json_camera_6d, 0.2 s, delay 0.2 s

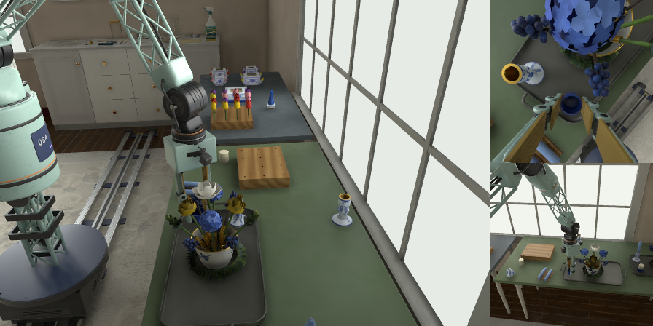R -142 140 1071, 2 87 49, -85 27 -46, 45. Base. Camera 689, -3 -88 -48
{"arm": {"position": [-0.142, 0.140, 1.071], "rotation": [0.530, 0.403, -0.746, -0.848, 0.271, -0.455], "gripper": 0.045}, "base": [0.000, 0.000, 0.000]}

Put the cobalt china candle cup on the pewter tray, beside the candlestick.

{"arm": {"position": [-0.142, 0.141, 1.072], "rotation": [0.529, 0.397, -0.750, -0.848, 0.268, -0.457], "gripper": 0.040}, "base": [0.000, 0.000, 0.000]}
